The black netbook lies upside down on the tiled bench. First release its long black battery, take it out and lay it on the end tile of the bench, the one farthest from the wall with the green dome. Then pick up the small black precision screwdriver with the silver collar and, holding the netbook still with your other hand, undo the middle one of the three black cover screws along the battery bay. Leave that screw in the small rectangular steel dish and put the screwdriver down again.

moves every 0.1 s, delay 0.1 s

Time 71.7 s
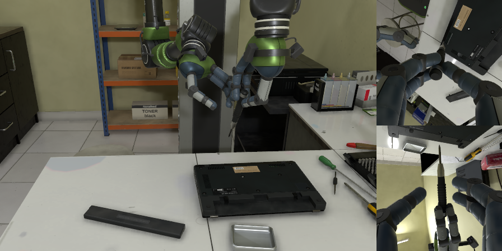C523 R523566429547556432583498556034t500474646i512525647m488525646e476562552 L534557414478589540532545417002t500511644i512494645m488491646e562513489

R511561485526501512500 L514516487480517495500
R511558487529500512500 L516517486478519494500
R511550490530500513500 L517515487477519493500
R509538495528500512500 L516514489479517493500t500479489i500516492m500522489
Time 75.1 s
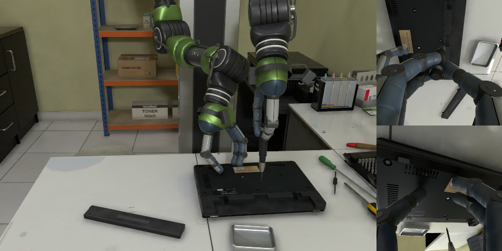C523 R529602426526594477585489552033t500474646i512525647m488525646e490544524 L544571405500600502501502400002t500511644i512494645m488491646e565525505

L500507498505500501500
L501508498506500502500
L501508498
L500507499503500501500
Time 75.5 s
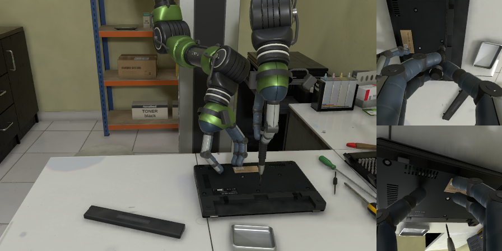C523 R529602426526594478585489552034t500474645i512525647m488525646e490544524 L544574404499600507501507400002t500511644i512494645m488491646e565523502

L500506500
L500504501
L500502501
Rt500494502
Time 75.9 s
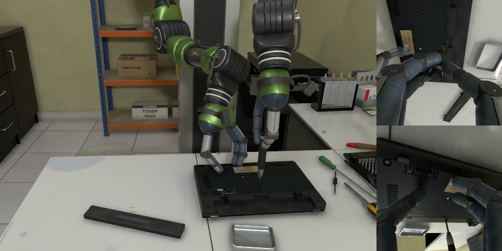C523 R529602426526594478585489552034t500474645i512525647m488525646e490544524 L544576404498600509501509400002t500511644i512494645m488491646e565521500

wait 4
L499500500
Rt500493501
hold
hold
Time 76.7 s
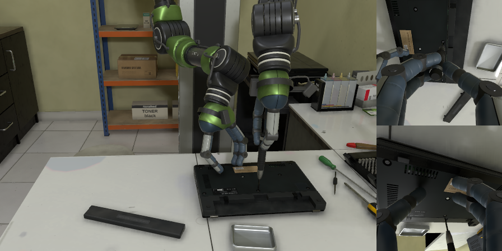C523 R529602426526594478585489552034t500473645i512525647m488525646e490544524 L544576404498600509501509400002t500511644i512494645m488491646e565521500

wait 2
L500500501
L501501501
R499504501t500493502 L501502501
L500502501
L500503501
hold
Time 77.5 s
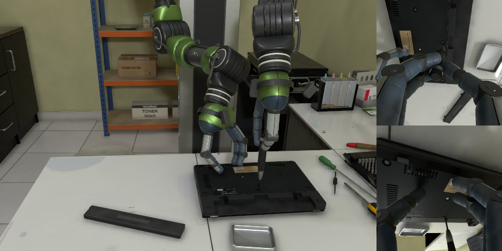C523 R529602426526594478585489552034t500473645i512525647m488525646e490544525 L544577404498600509501509400002t500511644i512494645m488491646e565521501

L500502501
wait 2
Rt500494502 L499502501
L499502502
hold
L500502502t500480490m500524486
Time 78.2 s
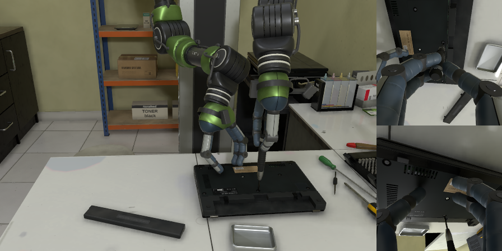C523 R529602426526594477585489552034t500473646i512525647m488525646e490544524 L544577404498600509500509400002t500511644i512494645m488491646e565522501

hold
L499502500
L500502500
hold
hold
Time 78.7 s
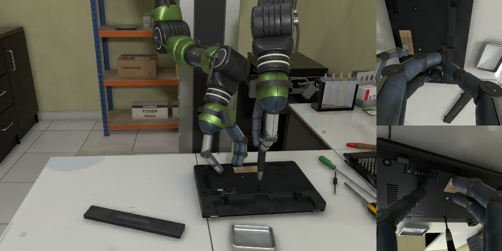C523 R529602426526594477585489552034t500473646i512525647m488525646e490544524 L544577404498600509500509400002t500512644i512494645m488491646e565521501

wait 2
L500500501
L500498501
L500496501
Rt500493501 L500494501
L500496501
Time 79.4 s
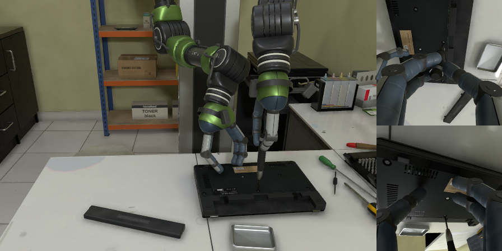C523 R529602426526594477585489552034t500474646i512525647m488525646e490544525 L544577404498600509501509400002t500512644i512494645m488491646e565522501

L500499501
hold
hold
hold
L500500500
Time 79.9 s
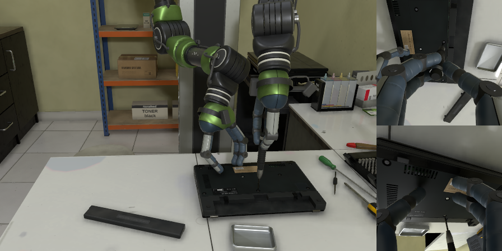C523 R529602426526594478585489552034t500473645i512525647m488525646e490544525 L544576404498600509501509400002t500512644i512494645m488491646e565522501

L500501500
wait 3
L500500501
L500501501
hold
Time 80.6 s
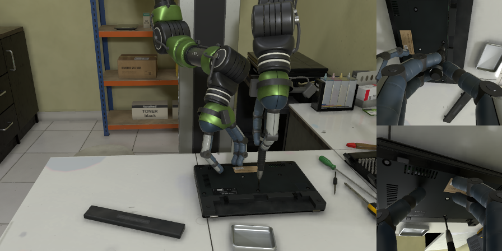C523 R529602426526594478585489552034t500473645i512525647m488525646e490544525 L544577404498600509501509400002t500512644i512494645m488491646e565522501

L500502500
L500502500
L500502500
L500502501
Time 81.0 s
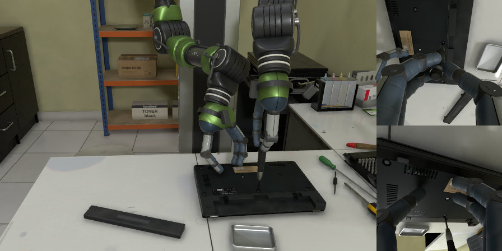C523 R529602426526594477585489552034t500473645i512525647m488525646e490544525 L544577404498600509501509400002t500512644i512494645m488491646e565521501

hold
L500503501
Rt500494502
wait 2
L500504501
L500506501
L500508501
Rt500494501 L500510502
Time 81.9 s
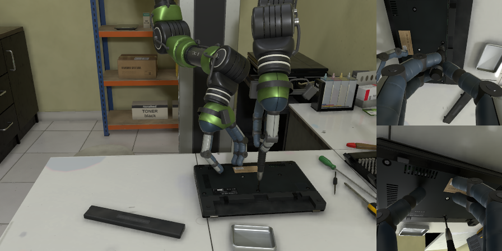C523 R529602426526594477585489552034t500473646i512525647m488525646e490544524 L544578404498600509500509400002t500512644i512494645m488491646e565521501

L500511502
L501512502501499500500i500514493
L501512503501493500500
L501512504501485500500t500478488i500516492m500520491
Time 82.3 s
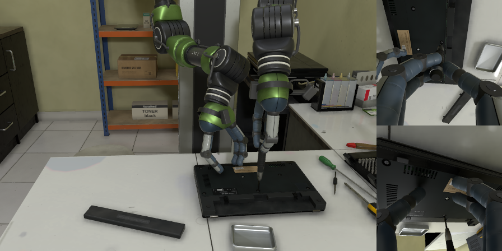C523 R529602426527594477585489552035t500473646i512525647m488525646e490544524 L544578403498600508501508400002t500511643i512494645m488491645e565521500

L501511505501474500500
L501511505501465500500
Rt500495501 L501511504501458500500
L501511504501455499500
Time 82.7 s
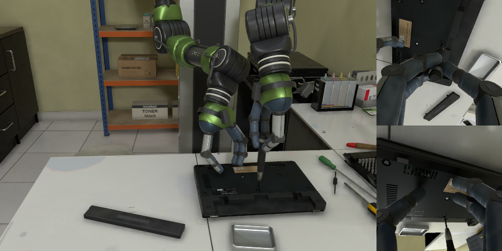C523 R529602426527594477585489552035t500473646i512525647m488525646e490544524 L544578404494600507536509407001t500510643i512495645m488490646e563519499

L500511504501453499500
L500511504501452499500
L500511504500451499500
L501510505500451499500
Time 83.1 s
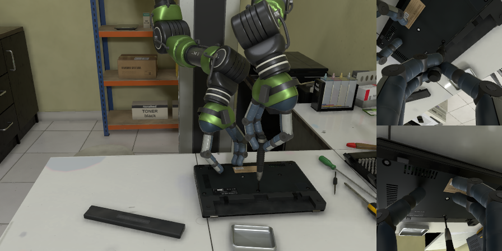C523 R529602426527594477585489552035t500473645i512525647m488525646e490544524 L544578404491599504578510438000t500510642i512496644m488489646e560513495

L501510506500453500500
L501510506500455500500
L501510506500462500500
L502510507500471500500e493456481
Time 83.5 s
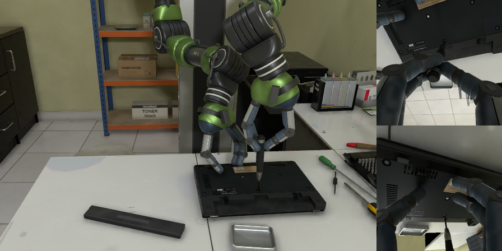C523 R529602426527594477585489552035t500473645i512525647m488525646e490544524 L544578404489599498597510479000t500509642i512496644m488489646e558504490

L502510507500482500500e496472488
Le498488495
hold
hold
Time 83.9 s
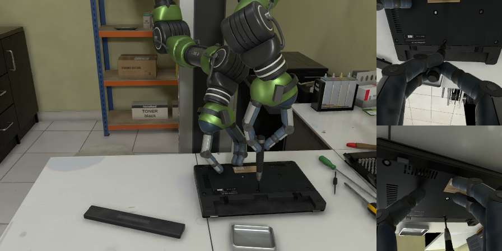C523 R529602426527594477585489552034t500473645i512525647m488525646e490544524 L544578404490599495599510499000t500509642i512496644m488489646e556492485

hold
L502508507500490500500e501508504
L502506509498478501500e502515504
Rt500495502 L502505511497461502500
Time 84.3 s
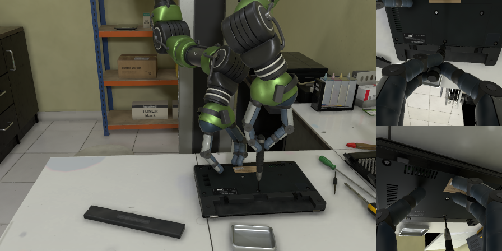C523 R529602426527594477585488552034t500473645i512525647m488525646e490544524 L544578405490599494599511505000t500509642i512496644m488489646e556491485

L502504511496448504500
L502503512496439506500e507505498
Rt500495501 L502503511496434507500e511516503
L501503510498432508500e513518505
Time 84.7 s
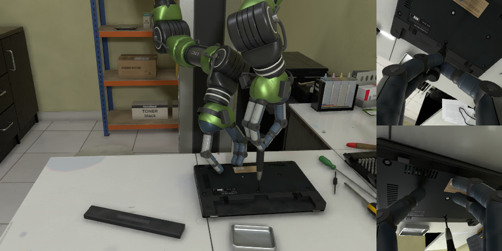C523 R529602426526594477585489552034t500474646i512525647m488525646e490544524 L544578407492598481574519565000t500509642i512496644m488489646e558495485

L501503509499431509500e515514502
L501503506501431510500e515504498
L500502504503431510500
L500502501505431510500
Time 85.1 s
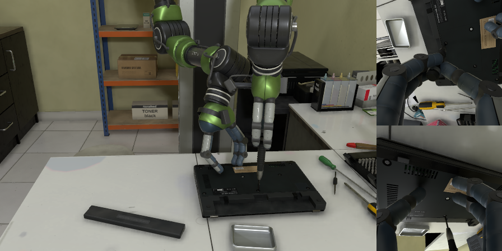C523 R529602426526594477585489552034t500474645i512525647m488525646e490544524 L544578408499597476504524597000t500509642i512496644m488489646e563498486

L499502499506430509500
L499502497507430508500
L498502495508430507500
L498502494508430506500
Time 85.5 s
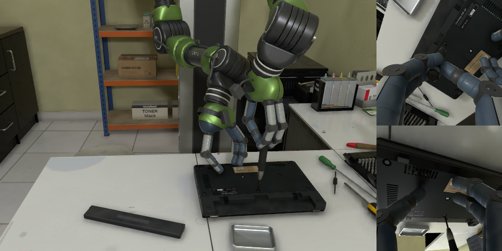C523 R529602426526594477585489552034t500474645i512525647m488525646e490544524 L544578407507598483439517577000t500509642i512496644m488489646e566496484

L498502493508430504500
L499502494507430503500
L499502495505430502500
L500502497502430502500
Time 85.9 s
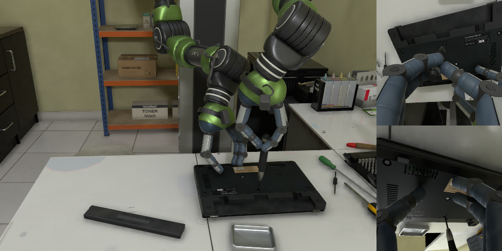C523 R529602426526594477585489552034t500474645i512525647m488525646e490544525 L544578404511599501401511501000t500509642i512496644m488489646e569503487

L500502499500430502500
L500502501499432501500
L500502501499436501500
L500502501499446501500
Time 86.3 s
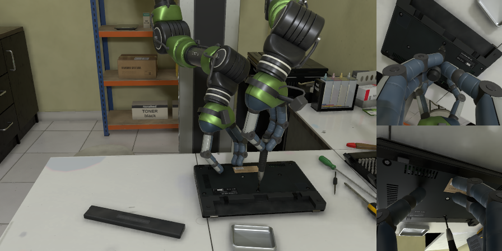C523 R529602426526594477585489552034t500474645i512525647m488525646e490544525 L544578404507599509422511438000t500509642i512496644m488489646e569515494

Rt500494502 L500502500498458500500
L500501500498474500500
L500499500
Rt500494501 L500497501
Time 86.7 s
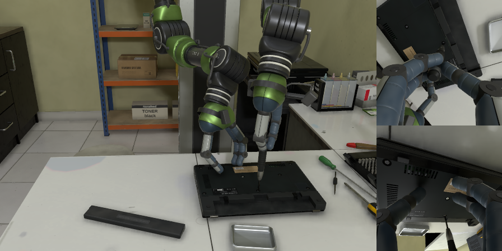C523 R529602426526594477585489552034t500473646i512525647m488525646e490544524 L544578404501600510459509409000t500509642i512496644m488489646e568521499

L500495501
L499493500
L499493500500501500500
L499494500500510500500
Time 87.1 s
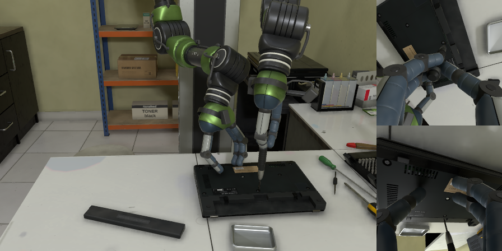C523 R529602426526594478585489552034t500474645i512525647m488525646e490544525 L544576404502600509459509409000t500509642i512496644m488489647e568521500

L499497501500523500500
L499499501500540500500
L499500501500554500500
L499499501500565500500
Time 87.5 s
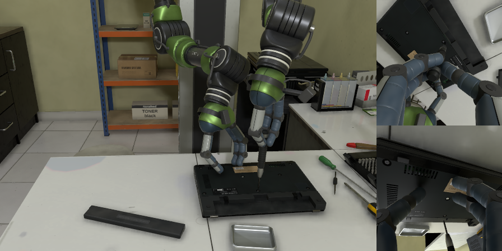C523 R529602426526594478585489552034t500473645i512525647m488525646e490544525 L544576404505600509435509425000t500509642i512496644m488489647e568520498

L499499501499570500500
L498499503498573500500
L499499505496574500500
L499499509495574500500
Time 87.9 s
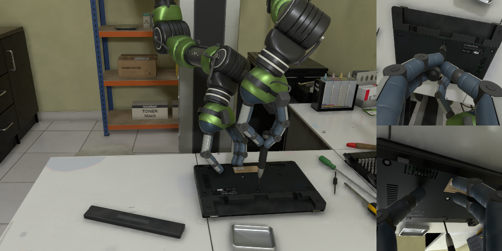C523 R529602426526594478585489552034t500474645i512525647m488525646e490544525 L544576404510599501401510494000t500509642i512496644m488489647e569510491

L501499511493574499500
L501499513493574497500
L501499513492574496500
L501499511493574494500
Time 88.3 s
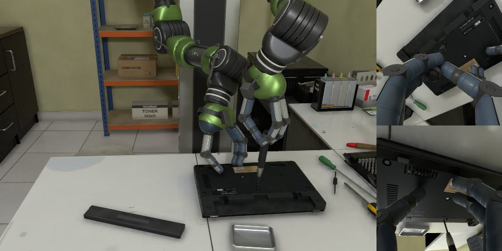C523 R529602426526594478585489552034t500473645i512525647m488525646e490544525 L544576407505598483438516577000t500509642i512496644m488489647e567503487

L501500509495573492500
Rt500494502 L501500506497573490500
L501499503498573489500
L501499500500573489500
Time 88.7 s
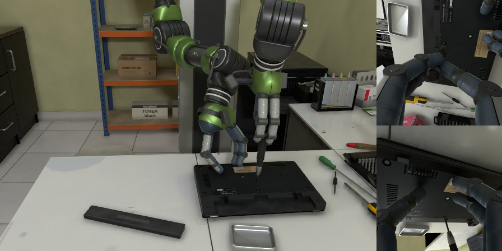C523 R529602426526594477585489552034t500473645i512525647m488525646e490544525 L544576409497597477507523597000t500509642i512496644m488489647e564503488

L501498498501574490500
L501498495503574490500
L501498492504574491500
L500498491505574492500
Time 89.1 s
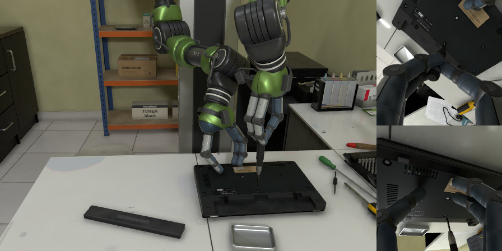C523 R529602426526594477585489552034t500474646i512525647m488525646e490544525 L544576408490598484579517558000t500509642i512496644m488489647e559502489

L500498491505574493500
L500499492503575495500
L501499494502575497500
L502501496500575498500
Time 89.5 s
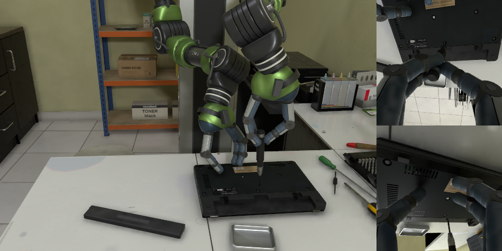C523 R529602426526594477585489552034t500474646i512525647m488525646e490544525 L544575405489599500597511479000t500509642i512496644m488489647e558505490

Rt500493501 L502501497499574499500
L501502498498572500500
L500501498498568500500
L500501498498557500500
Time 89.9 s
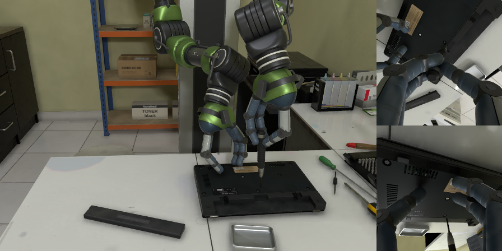C523 R529602426526594478585489552034t500473645i512525647m488525646e490544525 L544576405493599508548511413000t500509642i512496644m488489647e562517498

L500501498499544500500
L500501499499527500500
hold
hold
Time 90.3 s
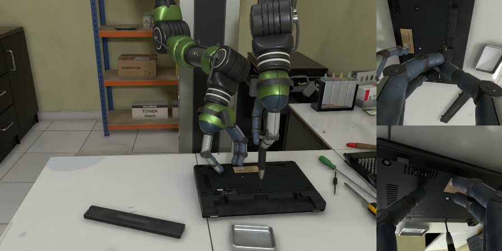C523 R529602426526594478585489552034t500473645i512525647m488525646e490544525 L544576404498600509502509400000t500509642i512496644m488489647e565521500

hold
hold
L500499500501500501500
L500499500503500501500
L500498499505500501500
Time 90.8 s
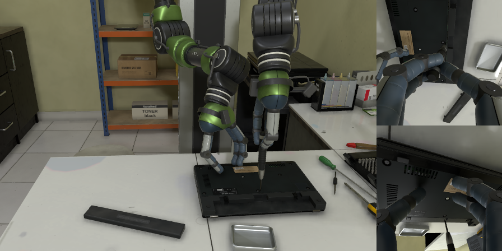C523 R529602426526594478585489552034t500473645i512525647m488525646e490544525 L544577404498600509500509400000t500509642i512496644m488489647e565521501

Rt500494502 L500498499506500501500
L499499499506500501500
L499500499504500501500
L500502500
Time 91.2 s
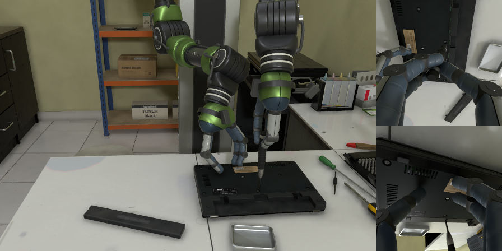C523 R529602426526594478585489552034t500473645i512525647m488525646e490544525 L544576404497599515500515401000t500509642i512496644m488489647e565517497

Rt500493502 L500502500
hold
hold
hold
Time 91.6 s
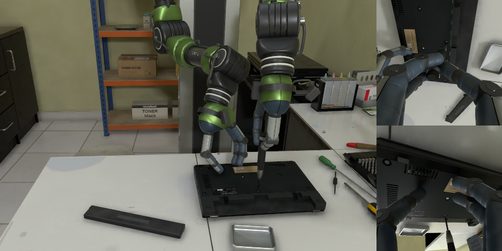C523 R529602426526594477585489552034t500473646i512525647m488525646e490544525 L544577403496598517500517401000t500509642i512496644m488489647e565516496

L500501501
hold
L500502501
L500502501
L500503501
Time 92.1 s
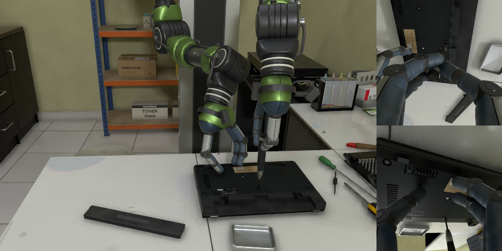C523 R529602426526594477585489552034t500473646i512525647m488525646e490544525 L544577403496598517500517401000t500509642i512496644m488489647e565516496

L500503501
Rt500493501
L500502501
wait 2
L501502501500490500500
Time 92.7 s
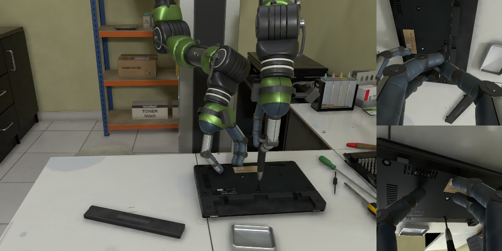C523 R529602426526594477585489552035t500473645i512525647m488525646e490544525 L544578403496598517500517401000t500509642i512496644m488489647e565515496

L501503502500478500500
L502503503501462500500
L502503503501449500500
Rt500494502 L502503503500439500500
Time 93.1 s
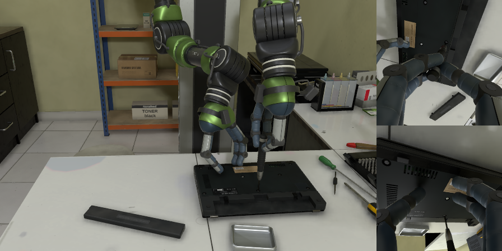C523 R529602426526594477585489552035t500473645i512525647m488525646e490544524 L545578404491598516526518405000t500509642i512497644m488489647e565515496

L501503504500434499500
L501503504500431499500
L501503505500431499500
Rt500494501 L501503505499430500500
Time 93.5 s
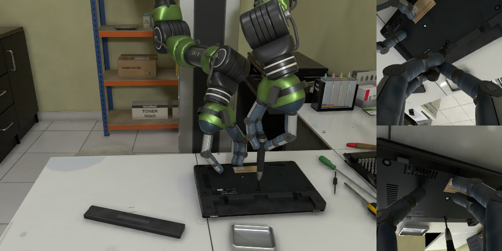C523 R529602426526594477585489552034t500473646i512525647m488525646e490544524 L545578404482598504588518457000t500509642i512497644m488488647e561510493

L501503506499430500500
L500503507499430501500
L500503508499430501500
L500503509499431502500
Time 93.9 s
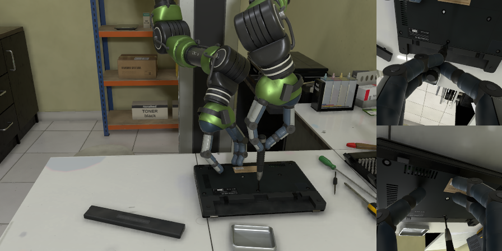C523 R529602426526594477585489552034t500473645i512525647m488525646e490544524 L544578405483598489595520523000t500509642i512497644m488488647e560503489

L500503509498431503500
L500503509499431504500t500481490i500514492m500524488
L499503508499430504500
L499503507500430505500
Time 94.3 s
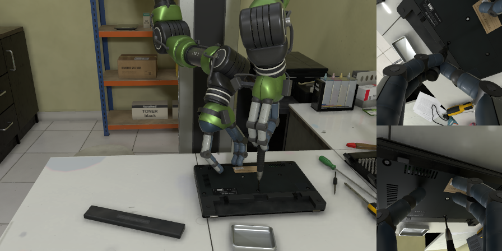C523 R529602426527594477585489552034t500473645i512525647m488525646e490544524 L544578406493597476550524583000t500509642i512497644m488488647e560497486

L498503505501430505500
L498503503502431506500
L498502501503431506500
L498503500503430506500
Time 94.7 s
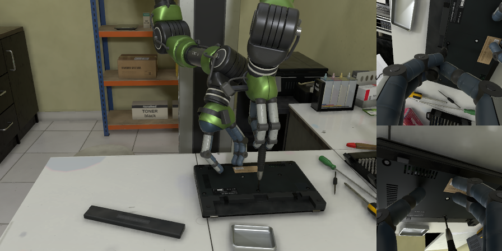C523 R529602426526594477585489552034t500473645i512525647m488525646e490544524 L543578407508597476474525593000t500509642i512497644m488488647e562495484

L498502498504430505500
L499503497504430504500
L499502495504430504500
L499503495504430503500
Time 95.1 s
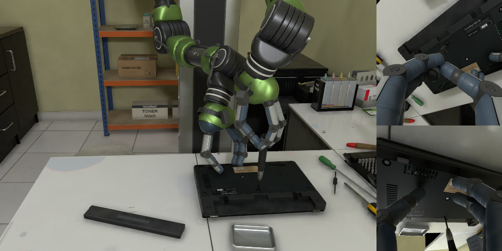C523 R529602426526594477585489552034t500473645i512525647m488525646e490544524 L543578405518598493410520538000t500509642i512497644m488488647e565497485

L499503495503431503500
L500503496502431502500
L501503497501431501500
L502503498501432501500
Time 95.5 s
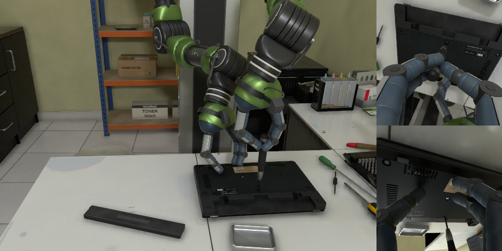C523 R529602426526594477585489552034t500473645i512525647m488525646e490544524 L543578404516598508406518472000t500509642i512497644m488488647e566503487

Rt500495502 L502503498500436501500
L502503499499446501500
L501503500499458500500
L500502501499474500500
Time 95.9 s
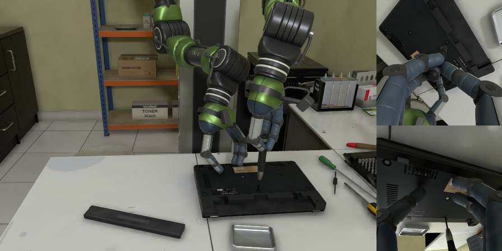C523 R529602426526594477585489552034t500474646i512525647m488525646e490544524 L544578403506598517445518418000t500509642i512497644m488488647e567511492

L500501501
L500499501
Rt500494501 L500497501
L500495501
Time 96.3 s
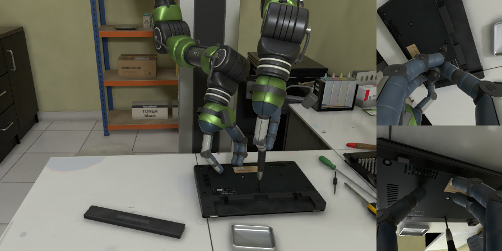C523 R529602426526594477585489552034t500474646i512525647m488525646e490544524 L544578403503598518460517410000t500509642i512497644m488488647e566514494

L500493500500501500500
L499494501500510500500
L498496501500523500500
L498498502500540500500
